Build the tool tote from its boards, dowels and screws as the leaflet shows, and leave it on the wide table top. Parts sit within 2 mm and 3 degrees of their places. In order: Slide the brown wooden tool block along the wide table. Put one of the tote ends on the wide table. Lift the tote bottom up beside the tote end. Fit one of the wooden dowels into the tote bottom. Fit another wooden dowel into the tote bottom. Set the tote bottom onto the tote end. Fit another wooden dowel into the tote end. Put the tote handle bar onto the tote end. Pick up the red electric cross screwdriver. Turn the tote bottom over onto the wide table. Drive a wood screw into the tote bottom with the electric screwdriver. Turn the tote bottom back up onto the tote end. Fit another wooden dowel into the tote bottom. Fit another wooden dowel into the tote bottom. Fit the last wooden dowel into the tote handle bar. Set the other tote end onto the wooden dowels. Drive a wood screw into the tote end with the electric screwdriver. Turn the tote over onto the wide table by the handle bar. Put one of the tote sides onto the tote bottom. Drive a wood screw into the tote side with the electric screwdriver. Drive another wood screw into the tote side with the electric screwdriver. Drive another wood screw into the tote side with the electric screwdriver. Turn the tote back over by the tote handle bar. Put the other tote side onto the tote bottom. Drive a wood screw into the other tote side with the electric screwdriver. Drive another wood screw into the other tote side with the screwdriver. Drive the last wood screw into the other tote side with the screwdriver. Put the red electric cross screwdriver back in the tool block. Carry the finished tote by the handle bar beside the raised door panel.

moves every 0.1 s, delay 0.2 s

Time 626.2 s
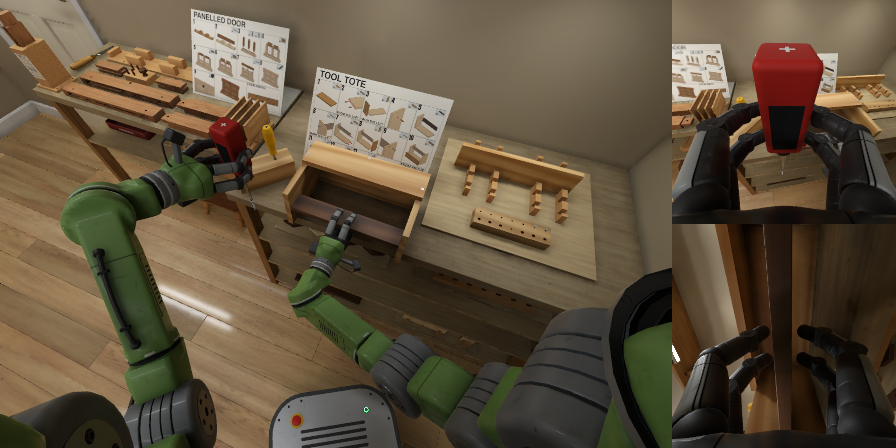C556 R507679372540500592500600500029t519478646i518522647m482522647r482478647e529640268 L450609362551533579584499446035t519525646i518475645m482475645r482526646e443627250

Rt499504500i500495500m500495500r500505500 Li499550470m499550466r499450471
Rt500504500i500495500m500495500r500505500 Li499550469m499550465r499450470
Rt500504500i500495500m500495500r500502500 Li499550469m499550465r499450470
Rt500500501i500499500m500499500 Li499550470m499550466r499450471
Rt500513494i500480490m500480490r500521490 Li499550470m499550466r499450471
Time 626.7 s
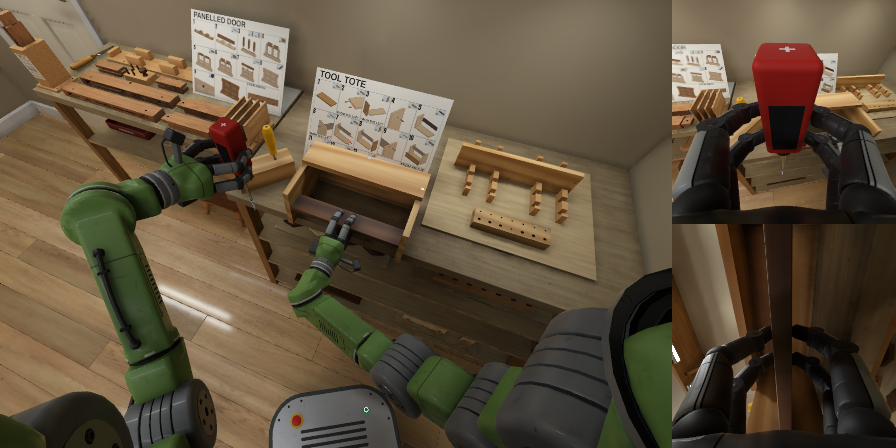C556 R507679372540500592500600500015t518484646i518515647m482515647r482485647e529640268 L450609362551533579584499446035t519525646i518475645m482475645r482526646e443627250

Rt500527485i500462476m500462476r500539476 Li499550470m499550466r499450471
Rt500535476i500453462m500453462r500549461 Li499550469m499550465r499450470
Ri500454463r500547462 Li499550469m499550465r499450470
Rt500533478i500454464m500454464r500547463 Li499550470m499550466r499450471
Li499550470m499550466r499450471
Rr500546464 Li499550470m499550466r499450471
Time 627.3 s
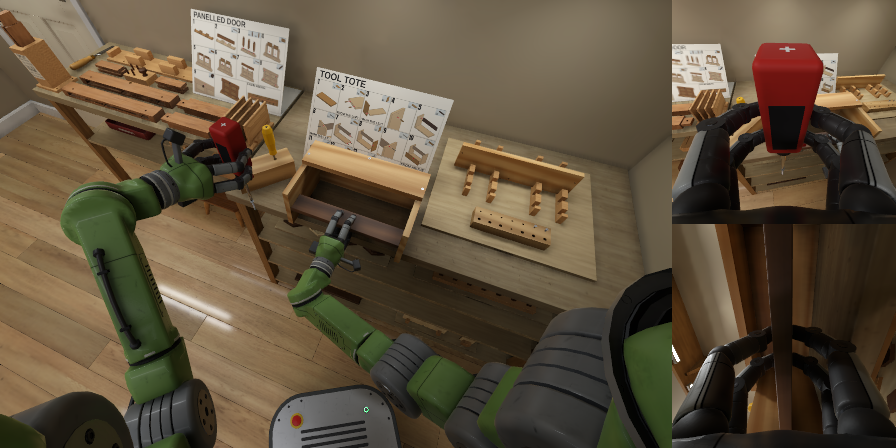C556 R507679373540500592500600500009t518487645i518512646m482512646r482487646e529640268 L450609362551533579584499446035t519525646i518475645m482475645r482526646e443627250

Li499550469m499550465r499450470
Li499550469m499550465r499450470
Li499550469m499550465r499450470
Li499550470m499550466r499450471
R501492496496500502500 Li499550470m499550466r499450471
R500477494488500505500 Li499550469m499550465r499450471
R499463493482500508500 Li499550469m499550465r499450471
R499457495479500510500 Li499550469m499550465r499450471
R501458498477500511500 Li499550470m499550466r499450471
R502459502474500512500 Li499550470m499550466r499450471
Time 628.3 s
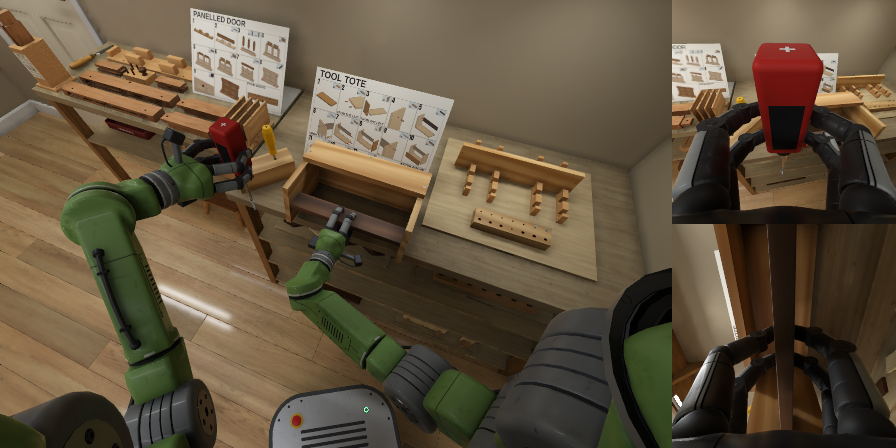C556 R507672371540518590493598484009t518488645i518513646m482512646r482488645e535638262 L450609362551533579584499446035t519525646i518475645m482475644r482526646e443627250

R503462507473500512500 Li499550469m499550465r499450471
R505467510473500512500 Li499550469m499550465r499450471
R506472513473500512500 Li499550469m499550465r499450471
R507476515472500512500 Li499550469m499550465r499450471
R508481516472499512500 Li499550469m499550465r499450471
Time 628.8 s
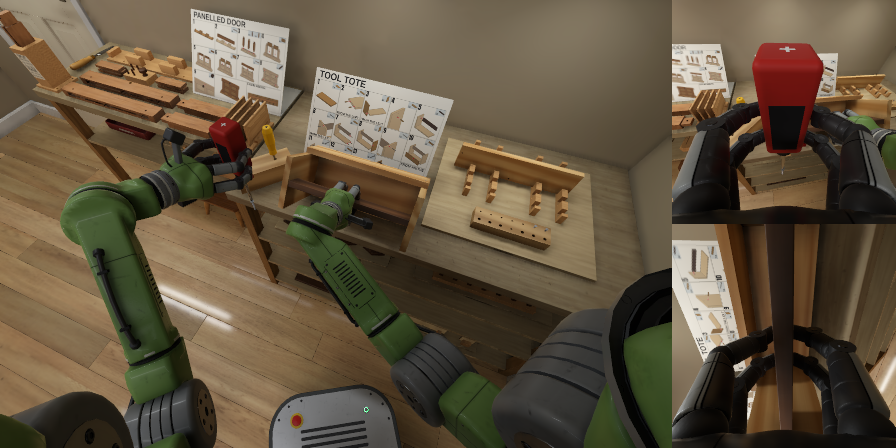C556 R508655372530565570474576440009t518488645i518512646m482512646r482488645e534626267 L450609362551533579584499446035t519525646i518475645m482475644r482526646e443627250

R509487518473499511500 Li499550469m499550465r499450471
R510489522476500510500 Li499550469m499550465r499450471
R512488527479500509500 Li499550469m499550465r499450471
R512482529483500508500 Li499550469m499550465r499450471
R511476527485500508500m500456466r500548462 Li499550469m499550465r499450471
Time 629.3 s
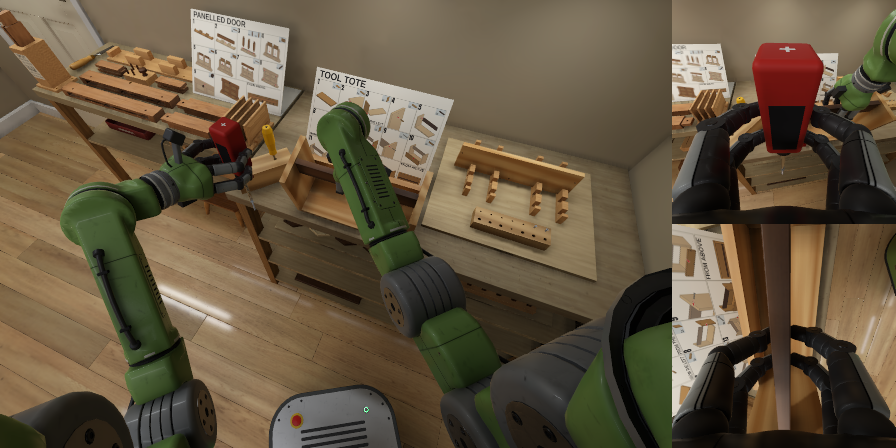C556 R512650381512595528464530412009t518487645i518512645m482512645r482487646e530608293 L450609362551533579584499446035t519525646i518475645m482475644r482526646e443627250

R507475516489505506500e504464539 Li499550469m499550465r499450471
R501479500494515504500e501483517 Li499550469m499550465r499450471
R494487485498523502500e499500497 Li499550469m499550465r499450471
R490490475500528501500e497506485 Li499550469m499550465r499450471
R488493471501530500500e497505479 Li499550469m499550465r499450471e499499502
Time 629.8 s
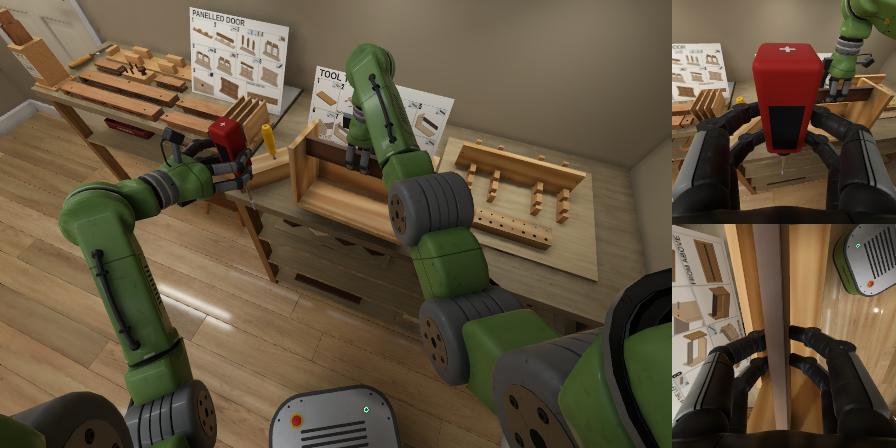C556 R516643389500600500453500412009t518486646i518510644m482511644r482486647e532589313 L450609361551533579584499446035t519525646i518475645m482475644r482526646e443626248

R488495471501531500500 Li499550469m499550465r499450471
R489496473500531500500e497504481 Li499550469m499550465r499450471
R489495476500531500500 Li499550469m499550465r499450471
R490495478500531500500 Li499550469m499550465r499450471
R491494480500531500500e498498486 Li499550469m499550465r499450471
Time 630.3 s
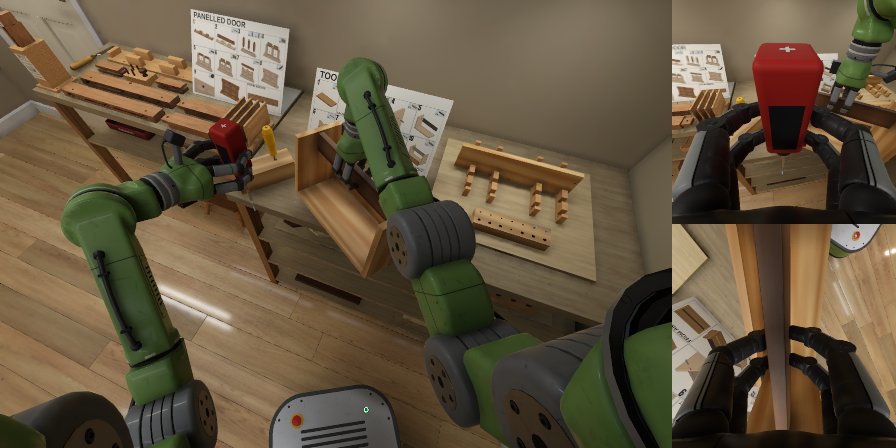C556 R511643377500600500414500448009t518486646i518511644m482511644r482486647e531594303 L450609361551533579584499446035t519525646i518475645m482475644r482526646e443627250

R493494482500531500500e499501489 Li499550469m499550465r499450471
R494494485500531500500e499500492 Li499550469m499550465r499450471
R495495488500531500500e499500494 Li499550469m499550465r499450471
R497495491500531500500e499499496 Li499550469m499550465r499450471
R499495494500530500500e499499498 Li499550469m499550465r499450471
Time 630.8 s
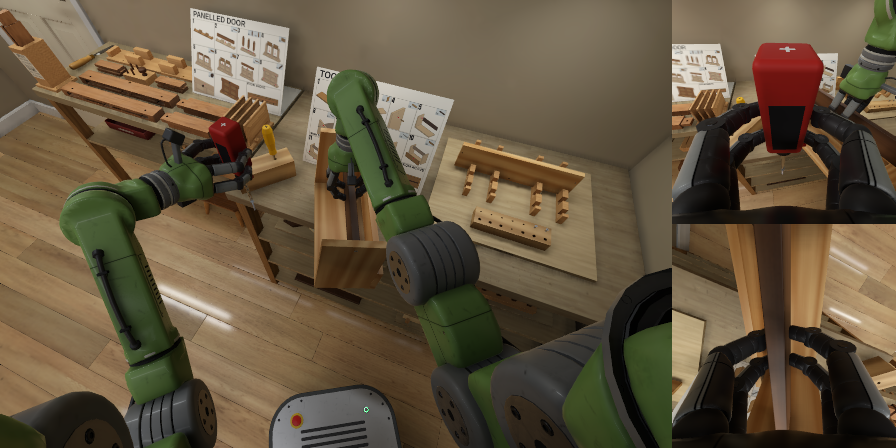C556 R506643368500600500400500503009t518486646i518511644m482511644r482486647e531595295 L450609361551533579584499446035t519525646i518475645m482475644r482526646e443627250

R500494497500530500500e499498501 Li499550469m499550465r499450471
R501495501500531500500 Li499550469m499550465r499450471
R502495504500531500500e499495507 Li499550469m499550465r499450471
R504495507500531500500e500496509 Li499550469m499550465r499450471
R505495510500530500500e499496510 Li499550469m499550465r499450471
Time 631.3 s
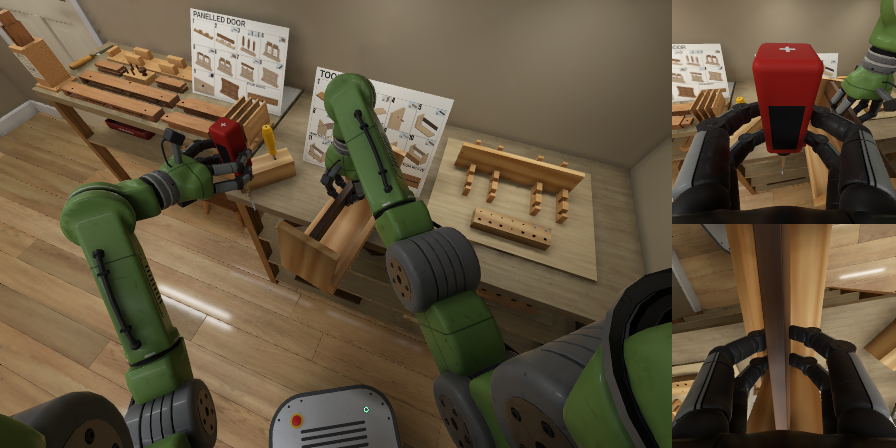C556 R506643366500600500417500556009t518486646i518511644m482511644r482486647e531595294 L450609361551533579584499446035t519525646i518475645m482475644r482526646e443627250

R506494513500530500500 Li499550469m499550465r499450471
R507494515501530500500 Li499550469m499550465r499450471
R508495517501531500500 Li499550469m499550465r499450471
R509495519501531500500 Li499550469m499550465r498450471
R510494522501530500500 Li499550469m499550465r498450471
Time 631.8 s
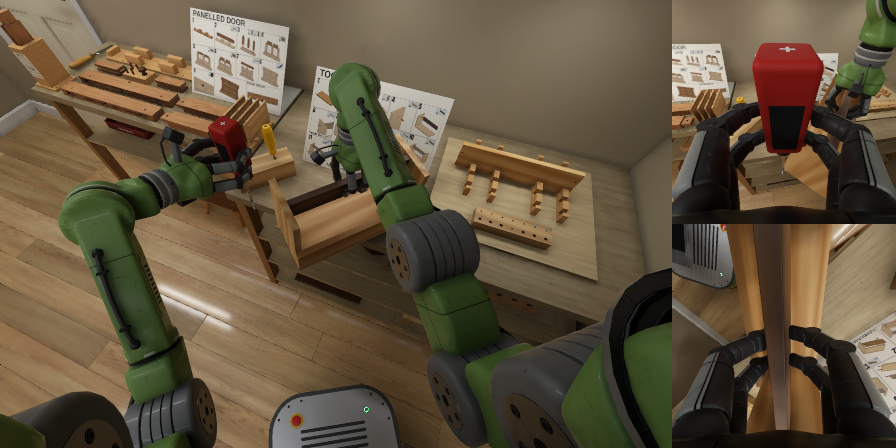C556 R508642373500600500460500592009t518486646i518511644m482511644r482486647e531592299 L450608361551533579584499446035t519525646i518475645m482475644r482526646e443627250

R510494523501530500500 Li499550469m499550465r498450471
R511496524500530501500 Li499550469m499550465r498450471
R511498524501531501500 Li499550469m499550465r498450471
R508502518502524500500 L500487494i499550469m499550465r498450471
R504508507502513499500 L500468488i499550469m499550465r498450471
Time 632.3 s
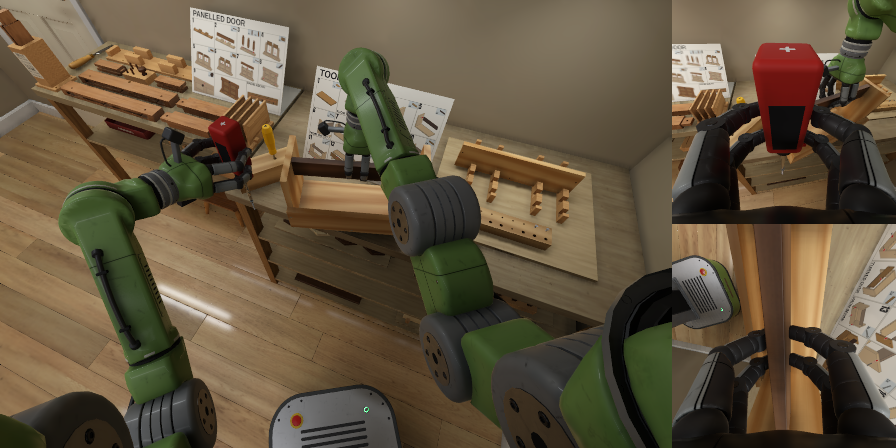C556 R513643385500600499516501599009t518486646i518511644m482511644r482486647e532585310 L450608361551533579584499446035t519525646i518475645m482475644r482526646e443627250

R498509492507504498500 L500454483i499550469m499550465r498450471
R492503478515500495500 L500452482i499550469m499550465r498450471
R488496469520499492500 L500453482i499550469m499550465r498450471
R486494464522499491500 L500451481i499550469m499550465r498450471
R486497463523500490500e499517465 L500450482i499550469m499550465r498450471e490480517
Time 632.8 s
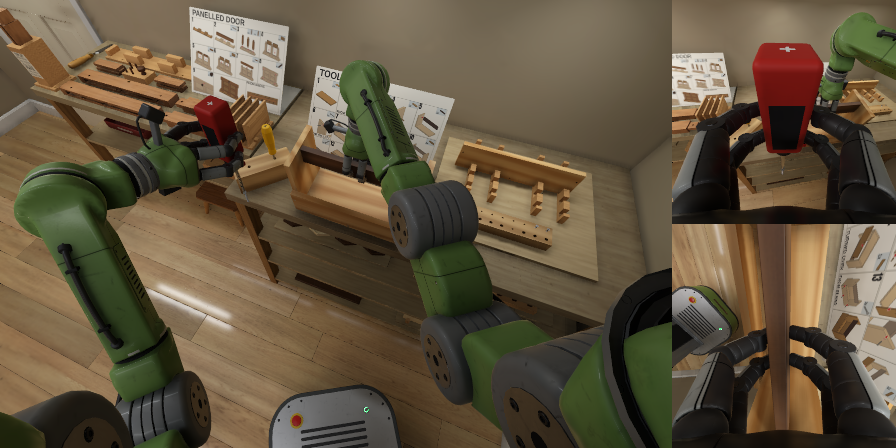C556 R514648387504599510539489592009t518486646i518511645m482511645r482486647e531590304 L450593356551533579584499446035t519525646i518475645m482475644r482526646e442622251

R486500464524500490500m500455465r500547463e499507470 L500449483i499550469m499550465r498450471e486482524
R487504465525500491500 L500450484i499550469m499550465r498450471e483482529
R487508463525499491500i500454464m500454463r500547464 L500449482i499550469m499550465r498450471e482479529
R488513463524500490500e508522471 L501452477i499550469m499550465r498450471e482477525
R489517466524500489500t500532479i500453462m500454463r500546466 L501467469i499550469m499550465r498450471
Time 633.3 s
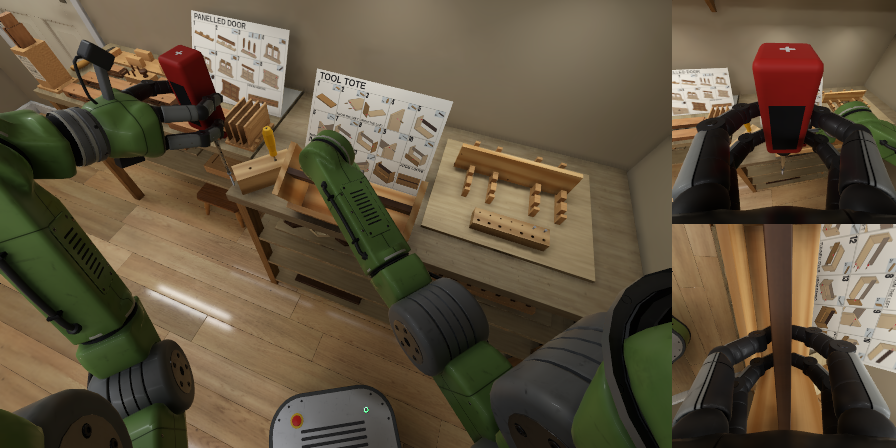C556 R507649372520585549533447578009t518487645i518512645m482512645r482487646e533605274 L450569348551533579584499446035t519525646i518475645m482475644r482526646e436614262

R490521468524499490500e509512481 L501484464i499550469m499550465r498450471e489498499
R492526470523500490500e505507488 L501498463i499550469m499550465r498450471e491508493
R495530478522500490500e501504494 L501509472i499550469m499550465r498450471e498513486
R500534491522500490500t500531481i500453462m500453462r500544468e498503498 L501528492i499550469m499550465r498450471e508524484
R507537506521500491500t500531480i500453463m500453463r500545466 L502544511i499550469m499550465r498450471
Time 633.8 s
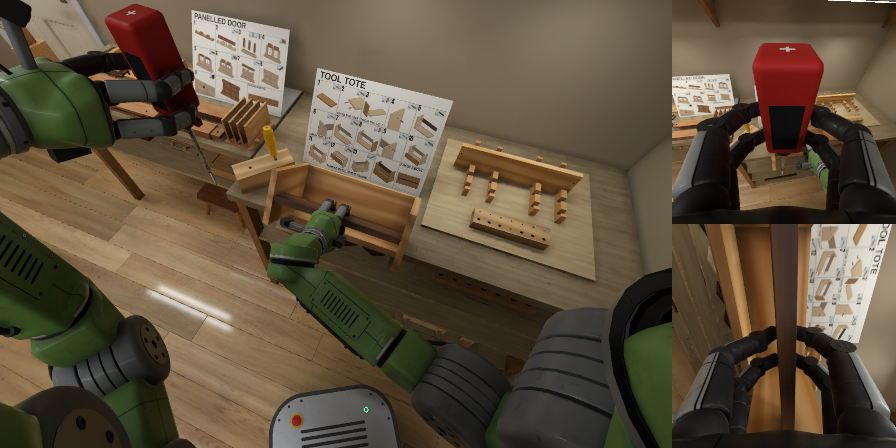C556 R500654356533551580520414546008t518488644i518512646m482513646r482488645e538612258 L449554333551533580584500446035t519525646i518475645m482475644r482526646e429608267

R512532521517500492500 L503550522i499550469m499550465r498450471
R514525529512500494500 L502549523i499550469m499550465r498450471
R516521532509500496500 L501548520i499550469m499550465r498450471
R516519531508500497500 L502546517i499550469m499550465r498450471
R516518528509501496500 L501546516i498550469m499550465r498450471
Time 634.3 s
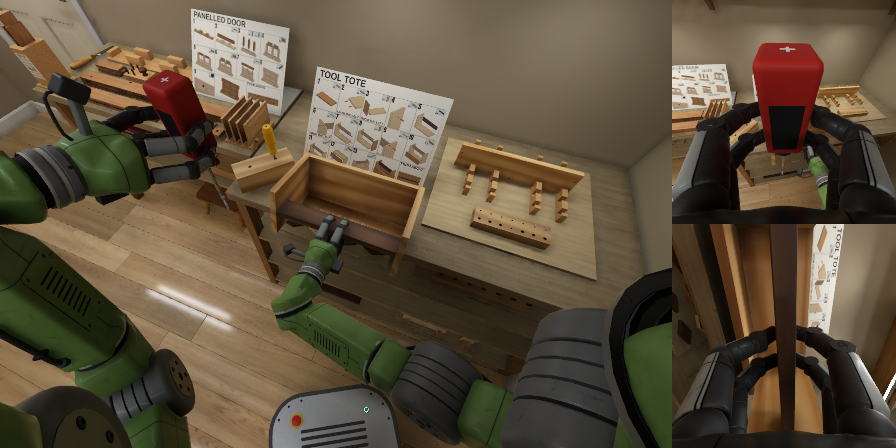C556 R502666360537515592506401514009t518488644i518513646m482513646r482488645e532619261 L449574336551533579584499446035t519525646i518475645m482475644r482526646e436623258

R514516523508501496500 L501541514i498550469m499550465r498450471
R509510513504500498500i500454464m500454464r500546464 L501523508i498550469m499550465r498450471
Li498550469m499550465r498450471
R503500500 L502498498i498550469m499550465r498450471
Li498550469m499550465r498450471
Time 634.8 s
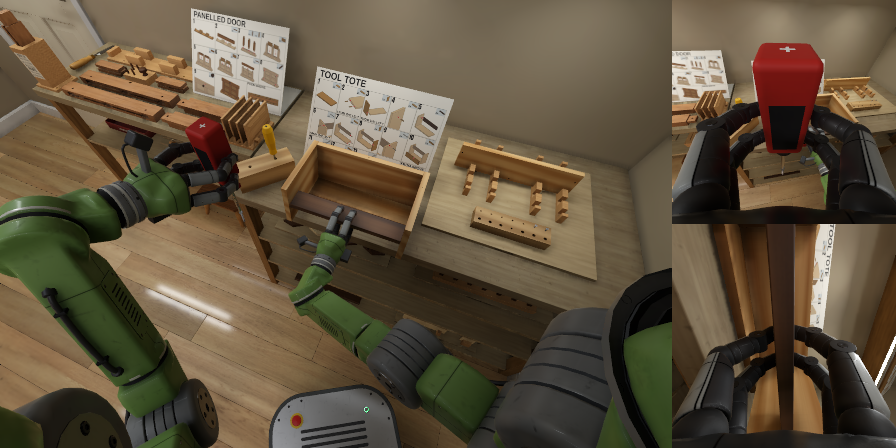C556 R507674372538499593500400499009t518488644i518512646m482513645r482488645e527627271 L450596344551533579584499446035t519525646i518475645m482475644r482526646e442634250

Li498550469m499550465r498450471
Li498550469m499550465r498450471
Li498550469m499550465r498450471
L501499499i498550469m499550465r498450471
R501498499500500500500 Li498550469m499550465r498450471
Li498550469m499550465r498450471
Li498550469m499550465r498450471
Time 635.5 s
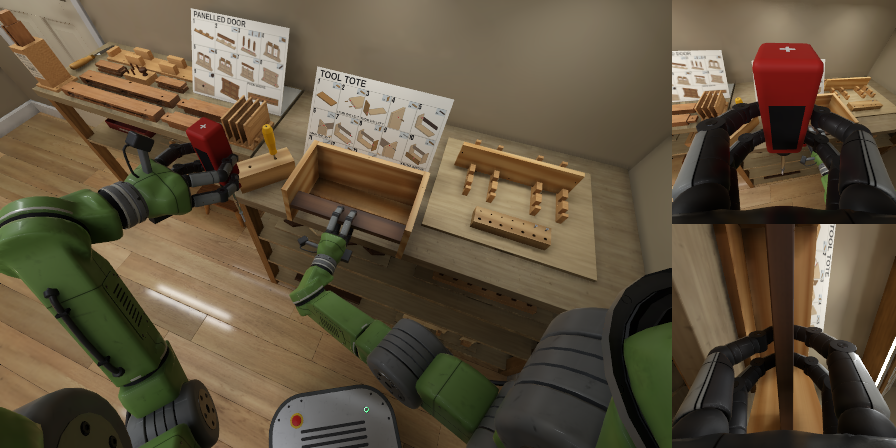C556 R507674373538499593500400499009t518488645i518512646m482512645r482488645e527627271 L450596344551533579584499446035t519525646i518475645m482475644r482526646e442634251

Li498550469m499550465r498450471
Li498550469m499550465r498450471
R501500499t500518491i500473486m500473486r500527485 Li498550469m499550465r498450471
Rt500501500i500499500m500499500r500501500 Li498550469m499550465r498450471
Rt500499500i500501500m500501500r500499500 Li498550469m499550465r498450471
Rt500499500i500502500m500502500 Li498550469m499550465r498450471
Rt500500499i500502500m500502500r500500499 Li498550469m499550465r498450471
